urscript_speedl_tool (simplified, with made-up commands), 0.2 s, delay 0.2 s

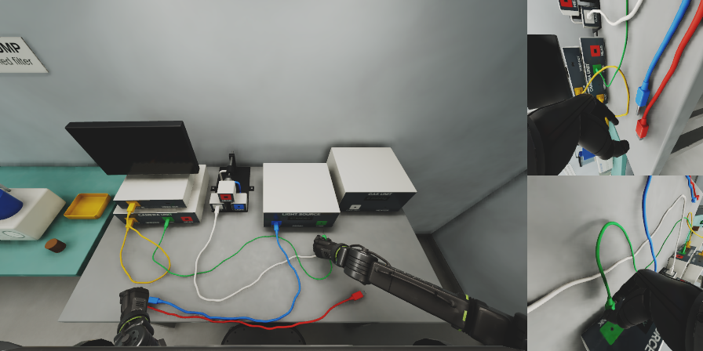R 216 697 285, 29 58 76, -89 45 0, 3, tips 13 28 105, 13 49 106, 6 38 52, -8 36 47, -18 35 43. L -388 685 96, -76 65 3, -4 0 -100, 17, tips 13 -19 104, 13 -60 105, 5 -36 62, -8 -34 56, -18 -33 50. Base. Head 0 50. Camera 1589, 0 76 65, 100 0 0

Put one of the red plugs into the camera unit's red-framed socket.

right: speedl(in_tool([-0.048, -0.005, 0.044, -0.05, 0.05, -0.10]), a=5)
right: rq_move(255)
right: set_thumb([0.000, 0.000, 0.000])
right: set_index([0.000, 0.000, 0.000])
right: set_middle([0.000, 0.000, 0.000])
right: set_ring([0.000, 0.000, 0.000])
right: set_little([0.000, 0.000, 0.000])
left: speedl(in_tool([0.000, 0.000, 0.000, 0.00, 0.00, 0.00]), a=5)
left: rq_move(202)
left: set_thumb([0.000, 0.000, 0.000])
left: set_index([0.000, 0.000, 0.000])
left: set_middle([0.000, 0.000, 0.000])
left: set_ring([0.000, 0.000, 0.000])
left: set_little([0.000, 0.000, 0.000])
set_base([0.000, 0.000, 0.00])
set_head([0.00, 0.00])
